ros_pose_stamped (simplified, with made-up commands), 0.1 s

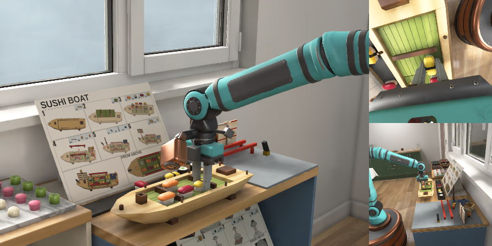R 601 121 56, 0 0 -100, -99 -11 0, 24. Camera -448 1062 596, 74 -62 -25, -64 -77 2
pose: {position: {x: 0.6012, y: 0.1205, z: 0.0556}, orientation: {x: 0.745, y: -0.667, z: 0.000, w: 0.001}}
gripper: {position: 0.0242}

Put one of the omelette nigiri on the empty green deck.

pose: {position: {x: 0.6020, y: 0.1209, z: 0.0554}, orientation: {x: 0.742, y: -0.670, z: 0.000, w: 0.001}}
gripper: {position: 0.0352}
